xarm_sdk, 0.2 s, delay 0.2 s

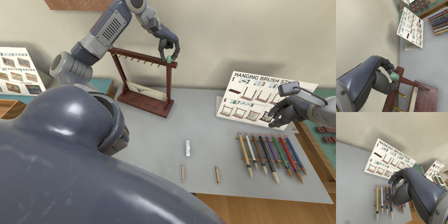R 442 -159 341, -1 0 -100, 100 0 -1, 28, tips 15 25 125, 24 68 126, 6 68 126, -10 40 66, -22 39 60. L 506 310 370, 0 0 -100, -84 55 0, 28, tips 15 -25 124, 24 -68 125, 6 -68 125, -10 -40 65, -22 -39 57. Base. Head 34 57. Camera 91 40 675, 45 30 -84, 55 -83 0
right.set_servo_cartesian([441.8, -158.6, 340.8, -179.6, -0.1, 90.1])
right.set_gripper_position(246)
right.move_thumb(15.1, 25.4, 124.7)
right.move_index(23.6, 68.3, 125.6)
right.move_middle(5.9, 68.1, 125.6)
right.move_ring(-10.1, 40.4, 65.7)
right.move_little(-21.6, 38.7, 59.7)
left.set_servo_cartesian([505.7, 309.5, 370.4, 179.9, 0.2, -123.2])
left.set_gripper_position(252)
left.move_thumb(15.2, -24.9, 124.1)
left.move_index(23.9, -68.4, 125.0)
left.move_middle(6.5, -68.4, 124.8)
left.move_ring(-10.2, -40.4, 65.1)
left.move_little(-21.5, -39.2, 57.1)
base.move(0.0, 0.0, 0.0)
head.move(33.5, 57.3)

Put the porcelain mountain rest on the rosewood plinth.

right.set_servo_cartesian([442.5, -159.0, 340.4, -179.6, -0.2, 90.1])
right.move_thumb(15.2, 25.3, 124.7)
right.move_index(23.6, 68.0, 125.8)
right.move_middle(5.9, 68.2, 125.6)
right.move_ring(-10.2, 40.4, 65.6)
right.move_little(-21.3, 38.8, 59.8)
left.set_servo_cartesian([506.5, 308.6, 369.7, 180.2, -0.2, -74.5])
left.set_gripper_position(253)
left.move_thumb(15.4, -25.1, 124.2)
left.move_index(23.9, -68.0, 124.9)
left.move_ring(-9.6, -40.0, 66.2)
left.move_little(-21.5, -39.2, 58.9)
